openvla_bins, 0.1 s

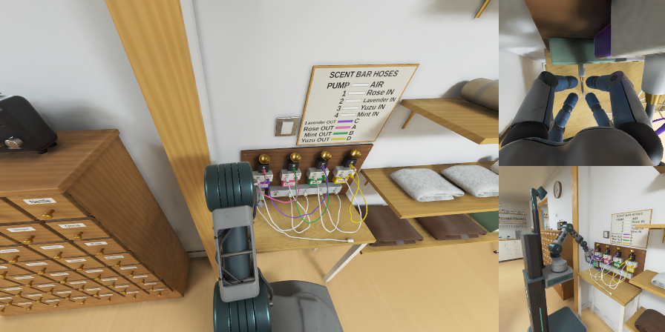R 25 178 851, 27 47 84, 76 43 -48, 27, tips 0 -23 158, 23 0 157, 0 23 158, -23 0 157. Base. Camera 811, 0 -75 -66

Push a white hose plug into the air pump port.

127 132 116 128 125 131 43 128 128 128 128 128 128 128 128 128 128 128 128 128 128 128
